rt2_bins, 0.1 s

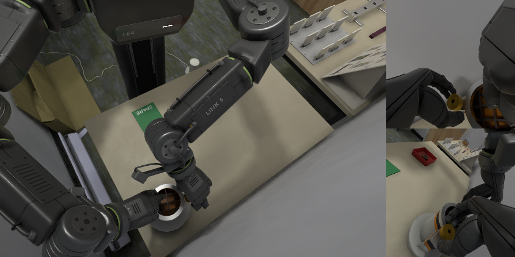R 574 -164 171, 0 0 -100, -15 99 0, 31, tips 13 18 104, 20 62 105, 5 61 105, -8 34 55, -18 33 50. L 593 -54 170, 0 0 -100, -92 -40 0, 31, tips 13 -18 105, 20 -61 105, 5 -62 106, -8 -34 55, -18 -33 50. Base. Camera 640 -125 722, -35 24 -90, 38 92 10

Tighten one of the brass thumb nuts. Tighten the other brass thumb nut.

0 128 128 128 128 128 128 157 128 128 128 128 128 128 128 128 128 128 128 128 128 128 128 128 128 128 128 128 128 157 128 128 128 128 128 128 128 128 128 128 128 128 128 128 128 128 128 128
